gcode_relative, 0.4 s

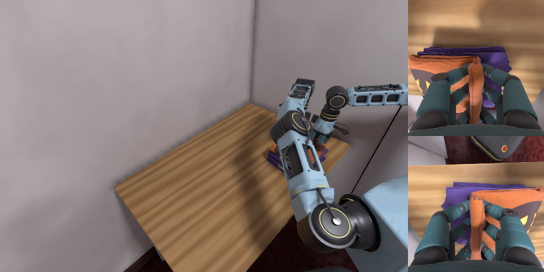R 483 -10 98, -2 10 -100, -55 83 9, 4, tips 18 -11 129, 19 9 130, -19 8 131, -19 -11 130. L 571 48 97, -9 5 -99, 55 -83 -9, 5, tips 19 11 129, 19 -10 129, -19 -9 130, -19 11 131. Base. Camera -140 492 737, 78 -4 -63, -12 -99 -9

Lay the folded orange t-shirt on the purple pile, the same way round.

T1 G91 G1 X1.6 Y-1.3 Z-3.1 A-0.7 B-0.3 C-0.4 S0.0
T2 G91 G1 X1.3 Y-1.6 Z-3.2 A-0.1 B-0.6 C0.0 S0.0
